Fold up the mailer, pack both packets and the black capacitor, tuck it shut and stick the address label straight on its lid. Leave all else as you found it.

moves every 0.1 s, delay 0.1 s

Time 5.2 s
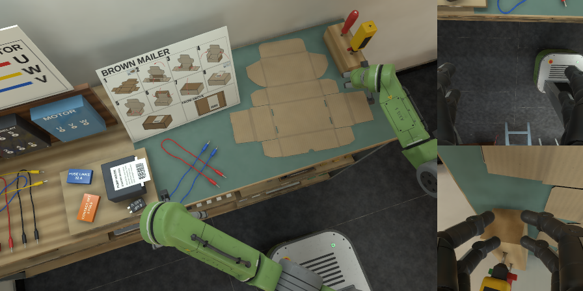C572 R625756400512584552404524483027t518476645i518519645m482519645r482480645e647702295 L475719262500600500595500530126t518574647i518426647m482426647r482574647e541683230

hold
hold
hold
hold
R501499499
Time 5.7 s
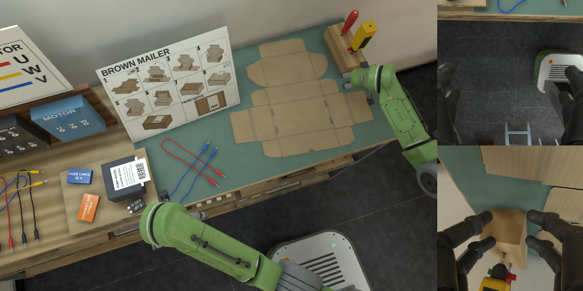C572 R625756399512584553404524483039t518472646i518527646m482527646r482473646e647703294 L475719262500600500595500530126t518574647i518426647m482426647r482574647e541683230

hold
hold
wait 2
L502500502501501500500
L503502508502502500500
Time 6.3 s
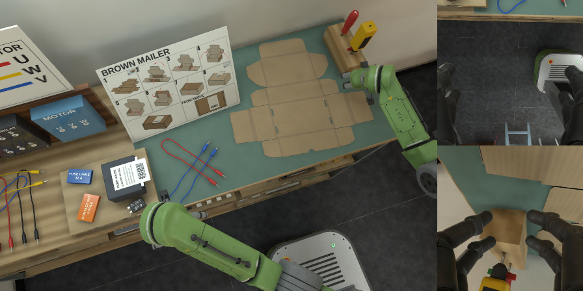C572 R625756399512584553404524483040t518472646i518528646m482528646r482473646e647703294 L475719262500600500595500530126t518574647i518426647m482426647r482574647e541683230

L505504515503504499500
L507506521505505499500
L509508527507507499500
L511509533508508499500e502506507
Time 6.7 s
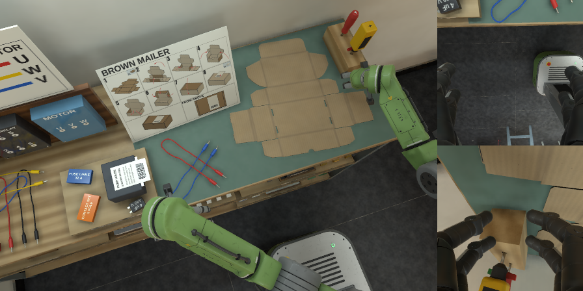C572 R625756399512584553404524483040t518472646i518528646m482528646r482473646e647703294 L477721268501600504597498526126t518574647i518426647m482426647r482574647e540684232

L513510539509510500500
L516512545511512500500
L518512550513513500500
L521512555514514501500e505512511
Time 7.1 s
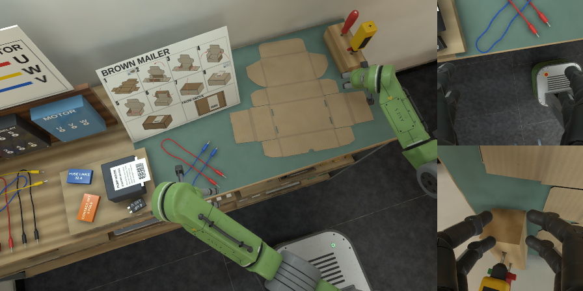C572 R625756399512584553404524483040t518472646i518528646m482528646r482473646e647702294 L482726284504599516599495511126t518574647i518426647m482426647r482574647e541688235

L525513559516515502500
L529513562517516502500
L533511565519517503500
L536509567520517505500
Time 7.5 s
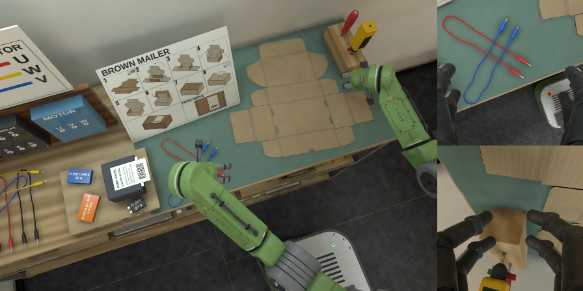C572 R625756399512584553404524483040t518472646i518528646m482528646r482473646e647702294 L491731309508594534599496489126t518574647i518426647m482426647r482574647e543694240

L540509567522517507500
L544507567523517508500
L547505565523517510500
L548502561524515512500
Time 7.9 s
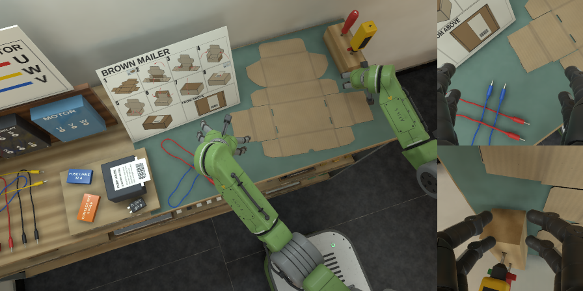C572 R625756399512584553404524483040t518472646i518528646m482528646r482473646e647702294 L507735338512582556593511466126t518574647i518426647m482426647r482574647e548702244

L547501556525513512500
L542500549525509513500
R501499499 L534498540525505513500
L523497529524499513500
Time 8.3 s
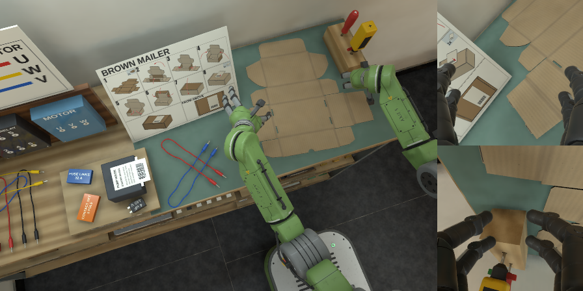C572 R625756399512584553404524483040t518472646i518528646m482528646r482473646e647702294 L525736362512562578582539457126t518574647i518426647m482426647r482574647e555709247

L509496518523494512500
L495495507522489510500
L481494496521484509500
L471491485522481507500
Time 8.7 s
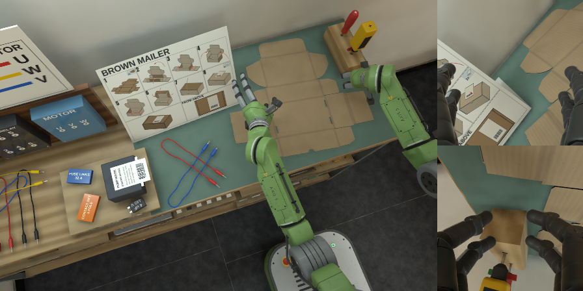C572 R625756399512584553404524483040t518472646i518528646m482528646r482473646e647702294 L529734372498536593575562478126t518574647i518426647m482426647r482574647e561717242

L466486475523480505500
L465478469525480502500
L467469466528481498500
L471459465533482493500
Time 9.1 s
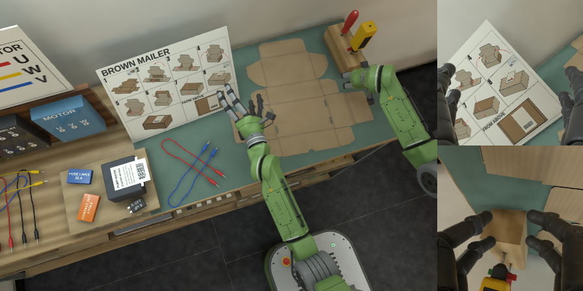C572 R625756399512584553404524483040t518472646i518528646m482528646r482473646e647702294 L516727364471505595571568518126t518574647i518426647m482426647r482574647e565723233

L474450465539485486500e504512493
L474444466545488478500
L472444466550492469500
L468453467553494462500
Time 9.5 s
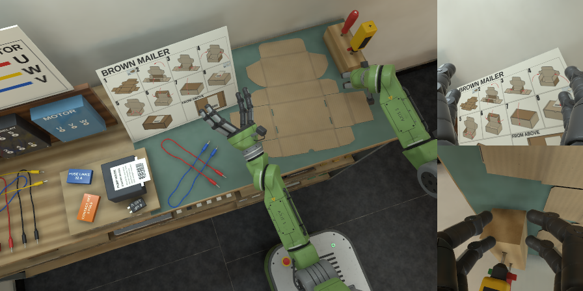C572 R625756399512584553404524483040t518472646i518528646m482528646r482473646e647702294 L505710351451472583572541556126t518574647i518426647m482426647r482574647e567728229

L466466470556496456500
L467484476556498452500
L472502485553498451500
L480517494548498451500
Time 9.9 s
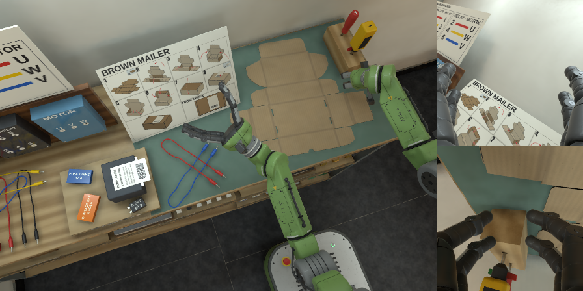C572 R625756399512584553404524483040t518472646i518528646m482528646r482473646e647702294 L490693337421459545561442554126t518574647i518426647m482426647r482574647e565726236

L491528503543498452500
L502534510538498453500
L514538516533498454500
L524538520528497456500
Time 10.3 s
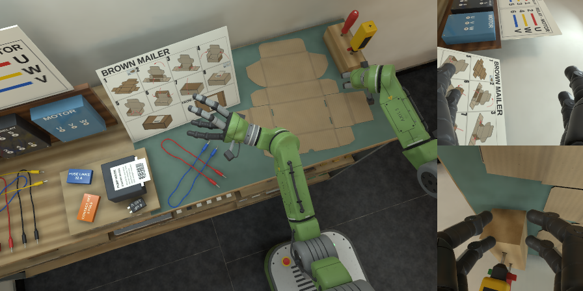C572 R625757399512584553404524483040t518472646i518528646m482528646r482473646e647702294 L484704337404497528503400501126t518574647i518426647m482426647r482574647e564722246

L532535523523497459500e500491521
L538530523519498462500e500492519
L542526522516499464500e501492516
L544520521513499467500e501490515
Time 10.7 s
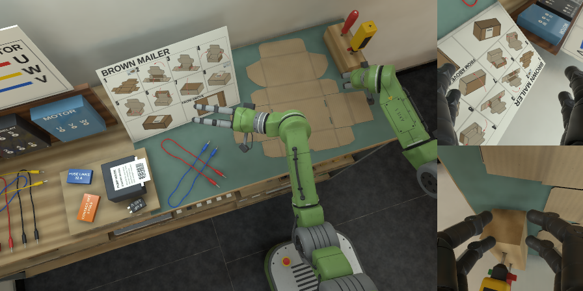C572 R625757399512584553404524483040t518472646i518528646m482528646r482473646e647703294 L497721347415541532449421467126t518574647i518426647m482426647r482574647e565718254

L543515518509500471500e501491514
Re499498502 L541510515507500474500e500493513
L537507512505500478500
L531505509503500482500
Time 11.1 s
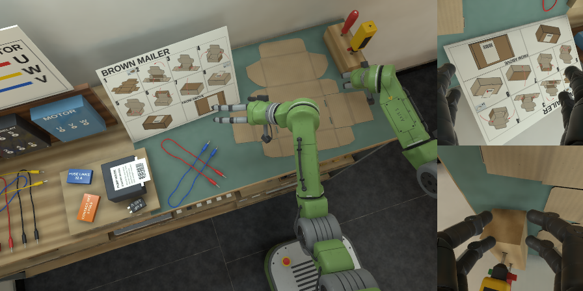C572 R625756399512584553404524483040t518472646i518528646m482528646r482473646e647702294 L515729355438568539423455456126t518574647i518426647m482426647r482574647e566715259

L524502506502500486500
L518501504502501490500
L511500501501501494500
hold
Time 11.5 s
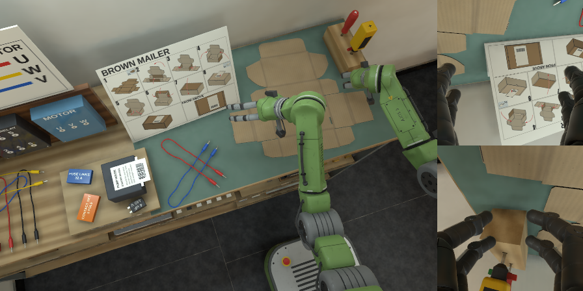C572 R625756399512584553404524483040t518472646i518528646m482528646r482473646e647702294 L527731359453578542415474454126t518574647i518426647m482426647r482574647e566713262

hold
hold
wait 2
L499498498
hold
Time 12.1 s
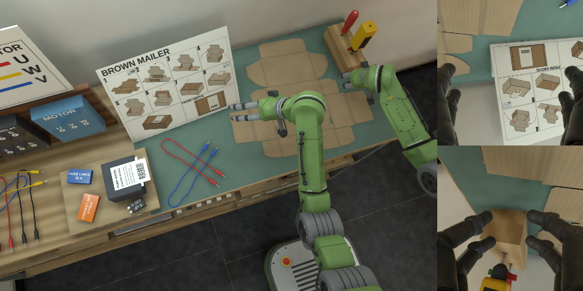C572 R625756399512584553404524483040t518472646i518528646m482528646r482473646e647702294 L528731359455579542414476455126t518574647i518426647m482426647r482574647e566713262

hold
hold
L491511515t500495500i500505500m500505500r500495500
L482524530t500489500i500511500m500511500r500489500
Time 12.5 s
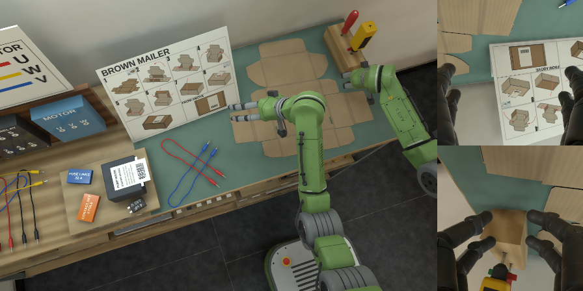C572 R625756399512584553404524483040t518472646i518528646m482528646r482473646e647702294 L528731358455579543414476455126t518574647i518426647m482426647r482574647e566713262

L480536535501499500500t500489500i500512500m500512500r500488500
L486542532t500491500i500511500m500511500r500489500
L491546528t500493500i500511500m500511500r500489500
L495542523t500495500i500511500m500511500r500489500
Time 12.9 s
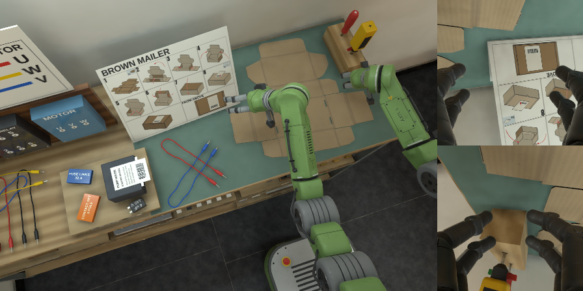C572 R625757400512584553404524483040t518472646i518528646m482528646r482473646e647702294 L521745372455579542415475454105t518561647i518440647m482440647r482560647e563709270

L499527512t500495500i500511500m500511500r500489500
L501509503t500493500i500511500m500511500r500489500
Lt500492500i500511500m500511500r500489500
Lt500491500i500511500m500511500r500489500
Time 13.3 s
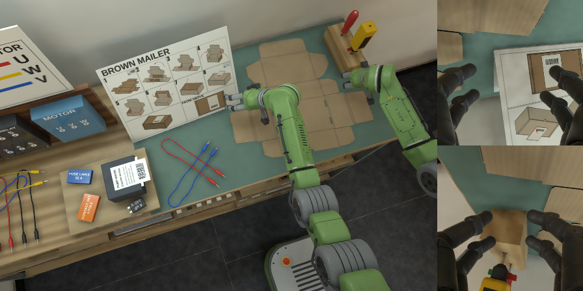C572 R625757399512584553404524483040t518472646i518528646m482528646r482473646e647702294 L519756378455578542415476454084t518553647i518453647m482453647r482547647e562706275

Lt500491500i500512500m500512500r500488500
Lt500491500i500512500m500512500r500488500
Lt500492500i500505500m500505500r500495500
Lt500490500i500505500m500505500r500495500
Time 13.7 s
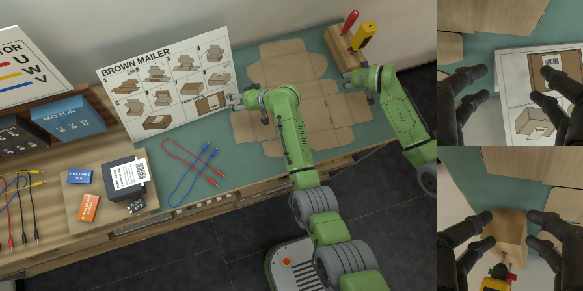C572 R625756399512584553404524483040t518472646i518528646m482528646r482473646e647702294 L519756378455578543415476454058t518542647i518467647m482467647r482533647e562706275

Lt500495499i500502499m500502499r500498499
Lt500492498i500515496m500515496r500485496
Lt500498500i500501500m500501500r500499500
Lt500496501r500502501
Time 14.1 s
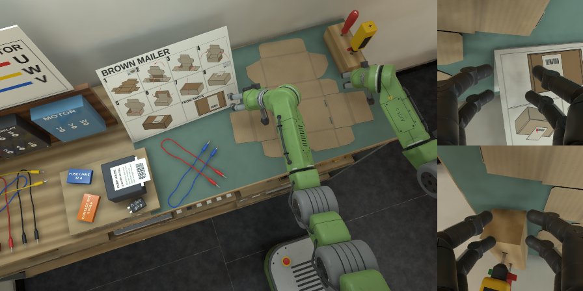C572 R625756399512584553404524483040t518472646i518528646m482528646r482473646e647702294 L519756378455578543415476454042t518532646i518474646m482474646r482526646e562706275

R500501499 L500501499
R502514499 L502513499
R504528499 L504527498
R504528498 L504528498
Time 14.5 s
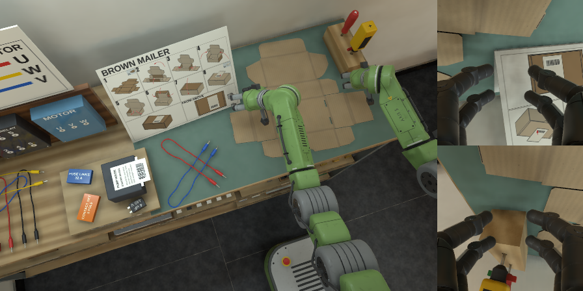C572 R625759399512584553404524483040t518472646i518528646m482528646r482473646e647703294 L519758378455578543415476454040t518529647i518472647m482472647r482527647e562706275

R501518499 L502518499
R500508498 L501508498
R501502495 L501503494
R504502484500498500500 L503503484
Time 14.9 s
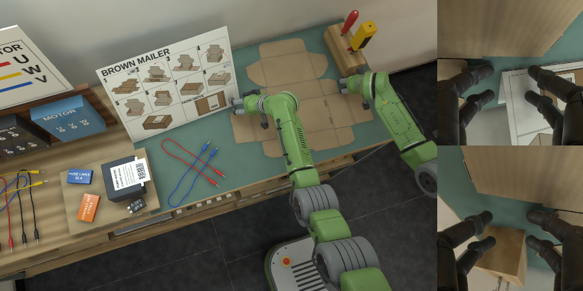C572 R626767400512584553404524483039t518472646i518527646m482528646r482473646e647705295 L521766379455578543415476454039t518528647i518473646m482472647r482528647e562706276

R507502473500497499500i500502501 L506503472499499500500
R509502465500496499500 L509503464499498500500
R510502464500496499500i500503502 L509503462499497500500
R509502465499496500500i500504502 L509503464499497500500i500497501
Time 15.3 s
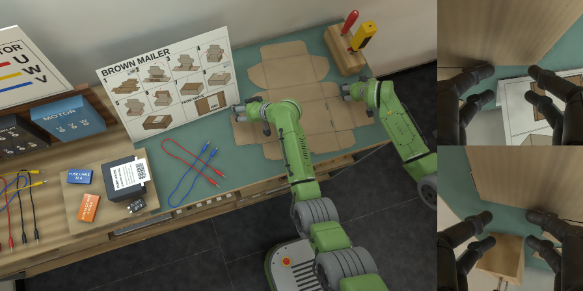C572 R628767391510584554405524480038t518472646i518526646m482528646r482473646e651710285 L523766370454578543415477452038t518528647i518474646m482472647r482528647e564714267

R509503466499497500500 L509503465499497500500
R509503466499497499500i500504501 L508503466499497500500i500497501
R509503465499496499500i500504501 L508503465499497500500i500497501
R509503464499496499500 L509504465499497501500i500497501
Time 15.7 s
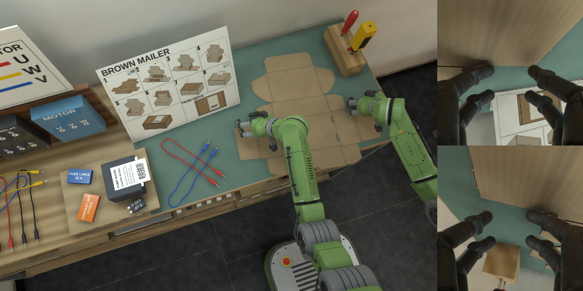C572 R631767378507584554406524475039t518472646i518527647m482528646r482473646e656715272 L526766356453578541417477449039t518528647i518473646m482472647r482528647e567721254

R509503465500496499500i500504501 L509504464499497501500
R506503476 L509504464
L509504464498498500500
Ri500505500 L508504465498497500500
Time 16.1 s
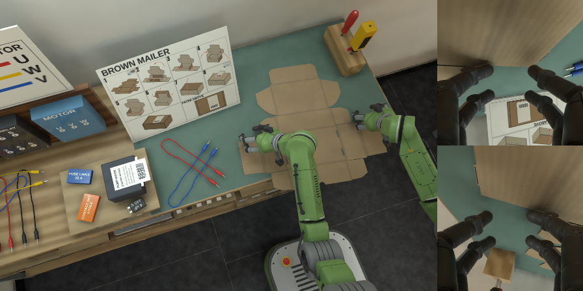C572 R634767366504583555407524471039t518472646i518527647m482528646r482473646e661718260 L529766343451578540419477446040t518528647i518472647m482472647r482528647e569726242

L508504466499497500500
L506504476i500497500
hold
Ri500506502 L501504495
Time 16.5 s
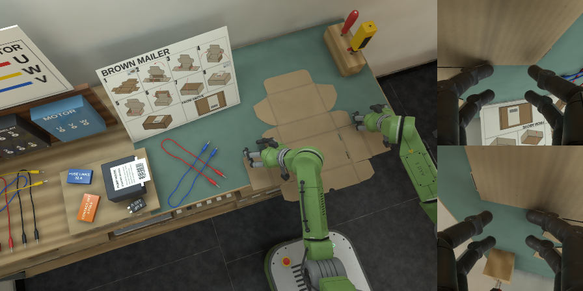C572 R634767365505584555408524471039t518472646i518527646m482528646r482473646e661718260 L532766332450578538421477443040t518528647i518472647m482472647r482528647e571729231

L501504497498500500500i500497501
hold
Ri500506502
R500501498499500501500t500497500i500509501m500503500r500497500 L501503497498501499500t500502500i500495501m500498500r500502500
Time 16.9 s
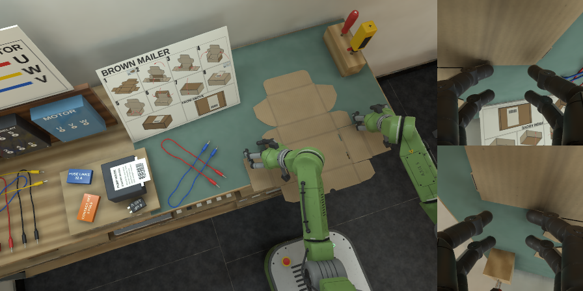C572 R634767365505584555408524471039t518472646i518527646m482528646r482473646e661717260 L532766331450578538421477443040t518528647i518472646m482472647r482528647e571729231

R496491497495499508500t500492500i500516501m500509500r500491500 L500498503496509491500i500494501
R491479494491496515500t500491500i500520500m500510500r500490500 L501491510495518482500t500497500i500499501m500503500r500497500
R488475479495484507500i500512500 L506485514494521479500t500494500i500504501m500505500r500495500
R488482459502471492500i500500499 L514484512492519480500t500494500i500506500m500505500r500495500
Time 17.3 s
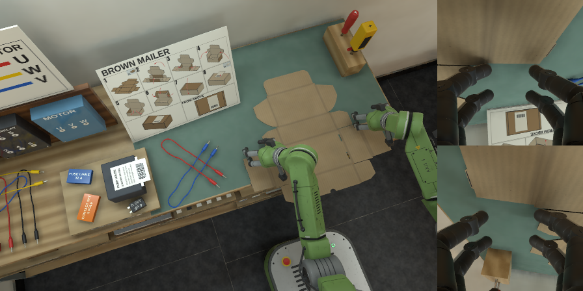C572 R632763364495587549406512467059t518465646i518540647m482534646r482466646e661716261 L533766333465585539413485454044t518529647i518469647m482471647r482528647e569728234

R488490444507462482500i500495499 L531488506488512485500t500495500i500506500m500505500r500495500
R489491440510459478500i500495500 L547492499485505490500t500496499i500506498m500505499r500496499
R489492439511458476500i500497500 L556495497482501493500t500488496i500518494m500517495r500484495
R489493439511458476500 L559497497481500494500t500497499i500504499m500503499r500497499
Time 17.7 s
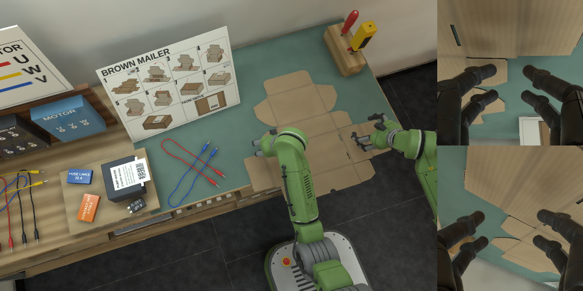C572 R627758345488585550436532430061t518462646i518540646m482538646r482463646e667715244 L545761336491595529404500471029t518522647i518477647m482478647r482522646e566723245

R489494440510459476500 L558501498482500495500t500503501i500497501m500497501r500503501
R488496440510460477500 L554506498484500495500i500493503
R486503443510466481500 L539516498489500497500t500503501
R484513448509476487500 L522525499
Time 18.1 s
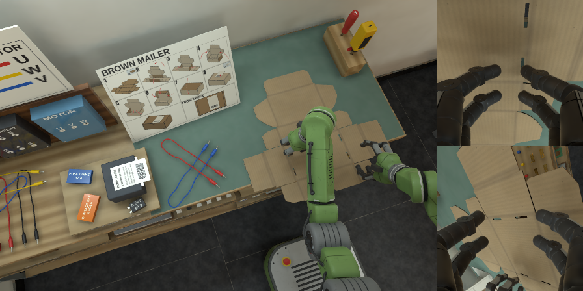C572 R622755320486582556498556417060t518462646i518539646m482538646r482462646e682711228 L569762334499600504404500471024t518520646i518480646m482481646r482520646e572717256

R482524456507487494500 L509527499
R481531465506495499500 L503521500
R485534483504498501500 L500513499
R490532502503499501500 L499513498500500499500m500499501r500500501
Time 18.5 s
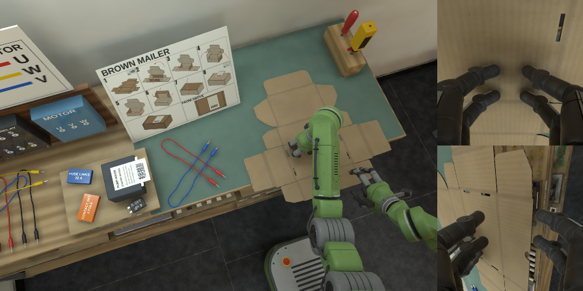C572 R616762304482578560522563425060t518462646i518539646m482538646r482462646e696710231 L575770334499600500404500472024t519521646i518480646m482480646r482521646e574717258

R492522520 Lt500498500i500503500m500503500r500497500
R491510529 Lt500493498i500509497m500510497r500490497
R492495526498500500500 Lt500488496i500516494m500516494r500483494
R495484516497500500500 L500512498m500514494r500483494
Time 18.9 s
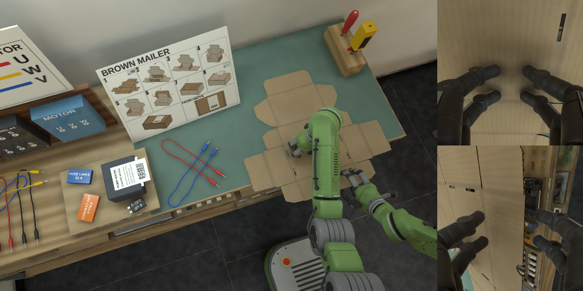C572 R612773307481575563522566428060t518462646i518539646m482538646r482462646e690715232 L575770334500600501404500471022t519521646i518482645m482483645r482520646e574717258

R498476508497500499500 Lt500502502i500490503m500490503r500508503
R500474505497500499500 Lt499505504
R499474507496500499500 Lt499508505
R497475511495500499500i500498500m500498500 Lt499507504i500491503m500491503r500509503
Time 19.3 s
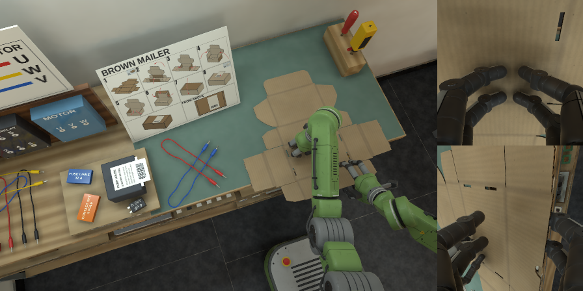C572 R610765311482578560523563426061t518462646i518540646m482540646r482462646e686714232 L575771335500600500404500472015t519517644i518486644m482486644r482514644e574717258

R494476516495500498500i500497500m500497500 Lt499506504i500493503m500493503r500508503
R493479519495500498500i500496500m500495500 Lt500506504i500494503m500493503
R492482522495500498500i500495500 Li500494502r500507502
R492486524495500498500i500494500m500493500 Lt500507503i500494502m500494502r500507502
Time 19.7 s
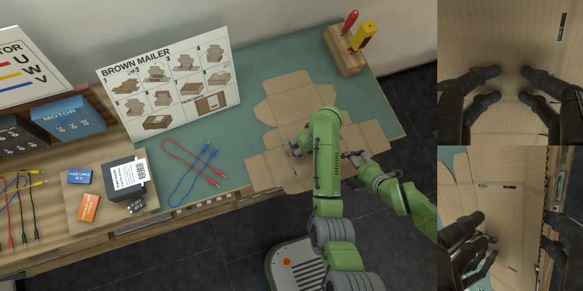C572 R609756317483582555524557422063t518462646i518542647m482542647r482462646e679713235 L576770335500600500404500471022t518519646i518481646m482481646r482519646e574717259

R491491525495500499500i500493499 Li500494502m500494502
R493496522496500499500i500492499m500492499 Lt499508503i500494502
R496498513m500492499 Lm500494502
Ri500493499m500492499 Lt499509502m500493501
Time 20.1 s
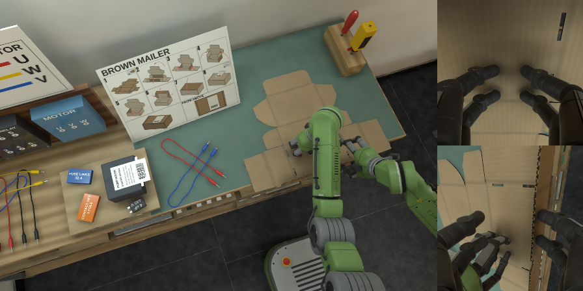C572 R606752326485586549525552418061t518462646i518540647m482540647r482462646e670712242 L575770335500600501404500471023t519519647i518480646m482480647r482521647e574717259

Li500494502
R499501501500500500500 L499501501
R499501501i500496500 Lt499509502
L499501501t500506502m500499501
